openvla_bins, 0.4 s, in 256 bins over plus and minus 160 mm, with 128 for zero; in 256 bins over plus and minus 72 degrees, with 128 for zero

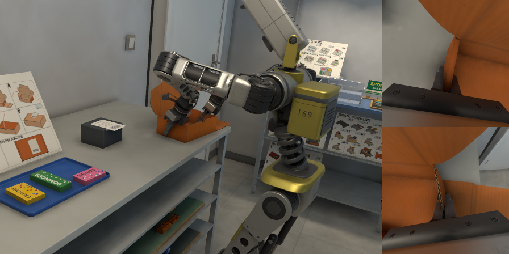R 41 -30 1776, -58 72 38, 28 -27 92, 2. L -99 21 1573, -46 72 51, 58 -20 79, 10. Base. Camera 540, 10 -95 -31

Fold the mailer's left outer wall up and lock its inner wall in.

130 123 125 127 131 124 40 128 128 128 129 128 128 0 128 128 128
